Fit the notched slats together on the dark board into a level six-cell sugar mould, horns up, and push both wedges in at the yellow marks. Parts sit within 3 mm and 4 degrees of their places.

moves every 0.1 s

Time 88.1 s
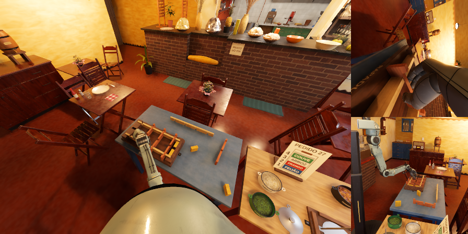C546 R436706390527580553411500546022t520535648i531577649m508577649r486549576e486663272 E493546

R502480500r500500503
R505473499
R516476497498500501500r500500501
R528484494497501502500
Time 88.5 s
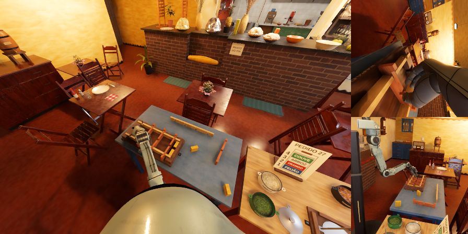C546 R440696390526581552411499545022t520536649i531577649m508577649r486549579e487663272 E493546

R541492492496501502500
R549498491494501502500
R552500490494501503500
R553500490494502503500
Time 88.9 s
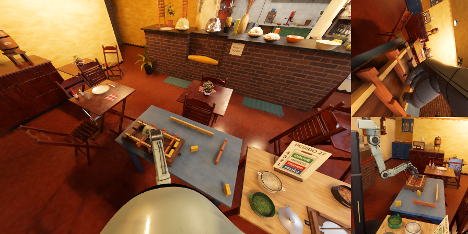C546 R456694386524585547411499546022t520536649i531577649m508577649r486548579e494665268 E493546

R553500490494502502500
R553500489494502502500
R553500489494502502500
R553500490494502502500
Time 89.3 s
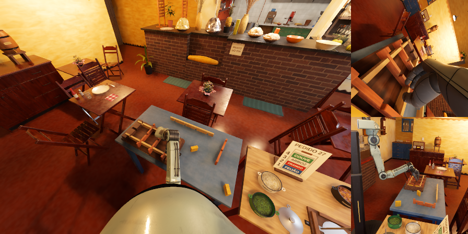C546 R483694380520590538413499548022t520536649i531577649m508577649r486548580e500666266 E493546

R553500490494501502500
R554500490494501503500
R554500490494502503500
R553500490493502502500
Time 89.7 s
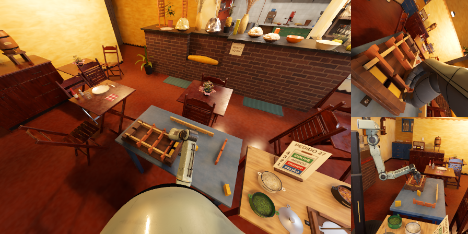C546 R506693375516594531413498550022t520536649i531577649m508577649r486548580e506665267 E493546

R553501490493502502500
R554500491494502502500
R554500490494502503500
R553500490494501503500
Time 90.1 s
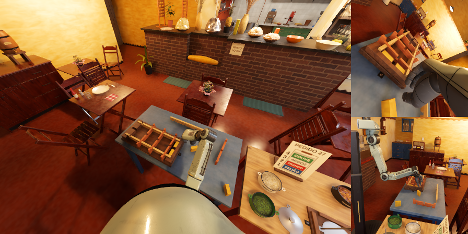C546 R527693371513596523414499552022t520536649i531577649m508577649r486548580e515663273 E493546

R553500490494501502500
R553500490494502502500
R552500489494502503500
R552500489494501503500
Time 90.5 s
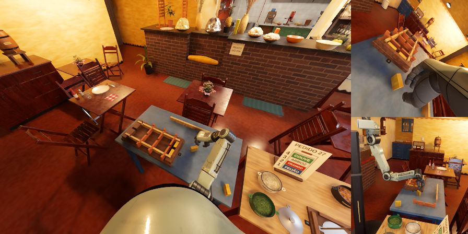C546 R553694365507599513416499554022t520536649i531577649m508577649r486548580e528658279 E493546

R553499490494501502500
R552501490494502502500
R550507490494502503500
R547512490495501502500
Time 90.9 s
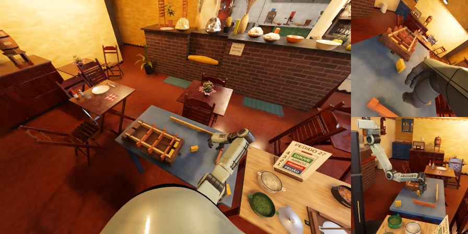C546 R576695360502600504417499555022t520536649i531577649m508577649r486548580e543649285 E493546

R538515492496501501500
R527516495497501501500
R514511498
R505505499
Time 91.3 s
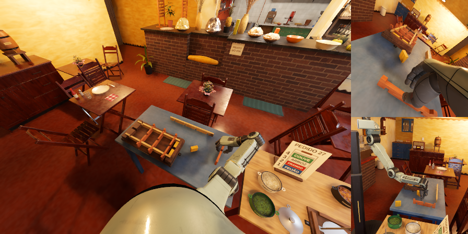C546 R588701357499600500417499556022t520536649i531577649m508577649r486548580e552641288 E493546

R500502500
hold
hold
hold
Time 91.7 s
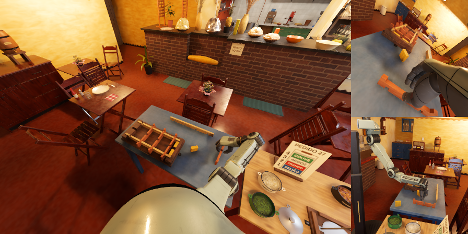C546 R589702357500600500417500556022t520536649i531577649m508577649r486548580e553641288 E493546

R499503500t500498500i500502500m500502500
R499507500
R499511500
R500513500t500499500
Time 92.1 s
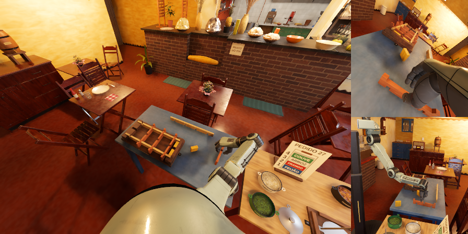C546 R589705357500600500417500556025t520534649i531579649m508579649r486548580e553641288 E493546

R500513500
R500512500
R499509500
R499506500
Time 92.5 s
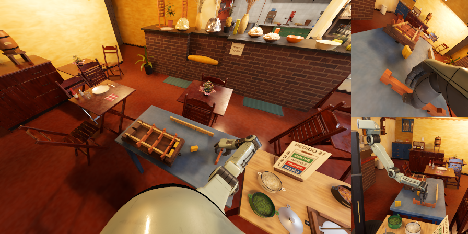C546 R589710357500600500417500556026t519534649i531579649m508579649r486548580e553641288 E493546

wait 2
R500500500
hold
Rt500501500m500499500
Rt500505500i500497500m500496500
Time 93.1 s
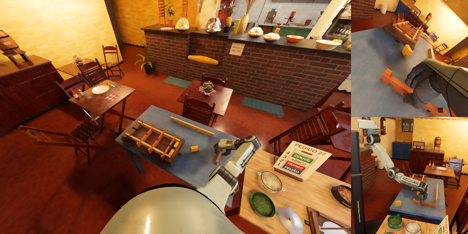C546 R589711357500600500417500556025t520534649i531579649m508578649r486548580e553641288 E493546

hold
Rt500504500i500497500m500496500
Rt500504500i500497500m500496500
Rt500504500i500497500m500496500
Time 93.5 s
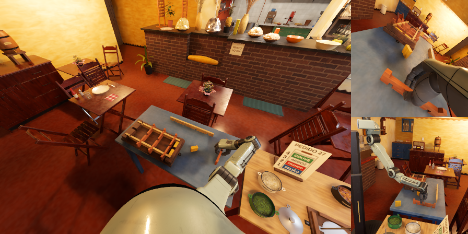C546 R589711357500600500417500556015t520540649i531575649m508573649r486548580e553641288 E493546

Ri500497500m500496500
Rt500499500i500496500m500496500
Rm500501500
Ri500496501
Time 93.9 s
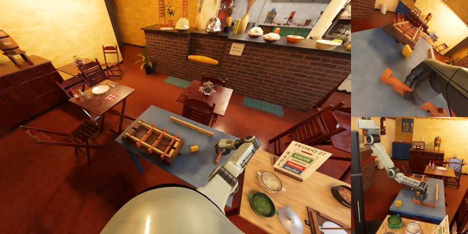C546 R589711357500600500417500556013t520539649i531571650m508571650r486548580e553641288 E493546

Ri500496500
Rt500501500i499500500
Rt501510497i499497498m500496498r500500499
Rt502519494i498493497m500491497r500500496
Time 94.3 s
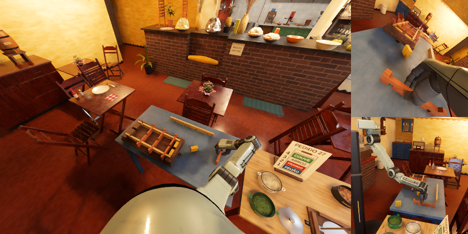C546 R589711357500600500417500556010t520541648i531570650m508571649r486548579e553641288 E493546

R500499500t502524492i498489496m499489496
R500496500i498488496r500500496
R499492500m499490496r500500497
R497483501r500500497
